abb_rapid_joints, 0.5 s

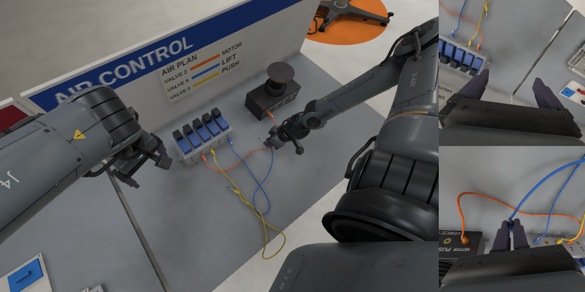R joints -26 94 -40 109 -4 -16 94, 265 -511 93, 34 0 -94, -1 100 0, 12. L joints 127 -12 -127 88 -45 37 -167, 455 -86 396, 0 0 -100, 0 100 0, 94. Torso joints 604. Base. Camera 197 -50 896, 26 -35 -90, -80 -59 0
T_ROB_R: MoveAbsJ [-26.1,93.9,-40.4,109.2,-4.0,-16.2,93.6], vmax, fine, tool0;
T_ROB_R: g_MoveTo 12.5;
T_ROB_L: MoveAbsJ [126.7,-11.6,-126.9,88.3,-45.4,37.0,-167.1], vmax, fine, tool0;
T_ROB_L: g_MoveTo 94.0;
Set_torso [603.9];
Set_base [0.0,0.0,0.0];

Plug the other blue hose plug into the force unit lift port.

T_ROB_R: MoveAbsJ [-27.2,96.6,-47.4,90.7,4.1,0.4,104.6], vmax, fine, tool0;
T_ROB_R: g_MoveTo 0.4;
T_ROB_L: MoveAbsJ [126.7,-11.6,-126.9,88.3,-45.5,37.1,-167.2], vmax, fine, tool0;
Set_base [-0.1,0.0,0.0];
